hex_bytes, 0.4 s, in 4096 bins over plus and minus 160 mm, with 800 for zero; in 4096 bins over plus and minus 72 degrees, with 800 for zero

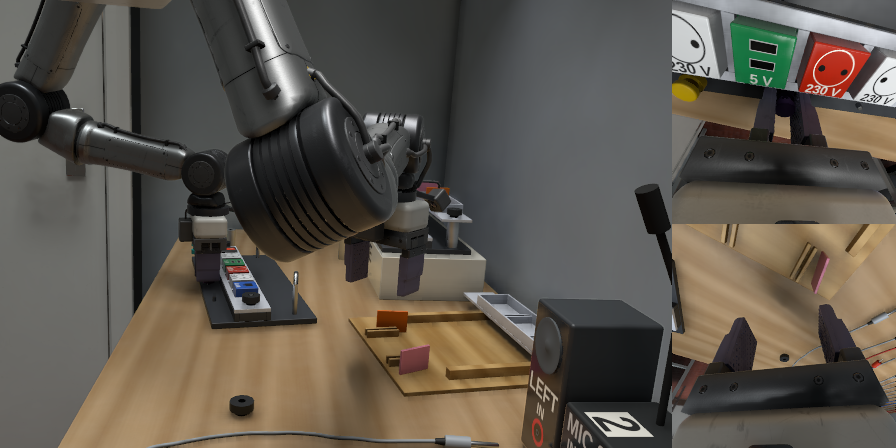R 73 239 799, 0 100 0, 79 0 -61, 69. L -204 327 1072, 0 100 0, 29 0 -96, 19. Camera 362, 1 21 98, 100 -6 0

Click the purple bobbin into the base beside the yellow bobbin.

8008008008008008004448007F6840800800800FFF
